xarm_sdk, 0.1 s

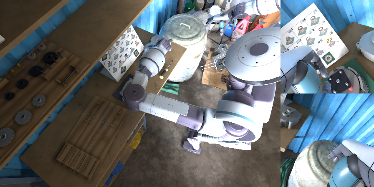R 299 -655 150, 0 0 -100, 94 -35 0, 119, tips 21 -14 152, 30 130 154, 6 130 155. L 679 -210 113, 2 1 -100, -98 19 -2, 4, tips 24 -41 133, 27 -75 136, 9 -54 93. Base. Camera 324 556 1185, 23 -37 -90, -89 -44 -5
right.set_servo_cartesian([298.9, -654.9, 150.3, -179.8, 0.1, 69.5])
right.set_gripper_position(850)
right.move_thumb(21.3, -13.6, 151.9)
right.move_index(29.9, 129.6, 153.6)
right.move_middle(5.8, 130.3, 154.5)
left.set_servo_cartesian([678.5, -210.0, 113.1, -178.8, 1.0, -101.0])
left.set_gripper_position(26)
left.move_thumb(23.8, -40.8, 133.4)
left.move_index(26.7, -75.5, 135.7)
left.move_middle(8.8, -54.2, 92.5)
base.move(0.0, 0.0, 0.0)

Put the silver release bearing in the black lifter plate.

right.set_servo_cartesian([299.2, -653.5, 151.4, -179.8, 0.3, 69.5])
right.move_thumb(21.2, -13.5, 151.9)
left.set_servo_cartesian([686.4, -155.6, 124.1, -178.9, 0.8, -101.0])
left.set_gripper_position(28)
left.move_thumb(23.9, -40.4, 133.4)
left.move_index(26.4, -75.9, 135.7)
left.move_middle(8.8, -54.2, 92.7)
base.move(0.1, 0.2, 0.0)
